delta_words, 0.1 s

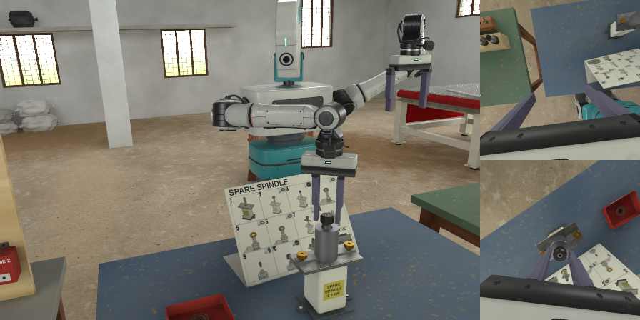R 207 424 882, 0 100 0, -93 0 36, 43. L 550 212 1264, 0 100 0, -94 0 -33, 128. Base. Camera 689, -1 29 96, 100 4 0

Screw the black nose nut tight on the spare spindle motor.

R right 0 ccw 30 L right 0 B500500500
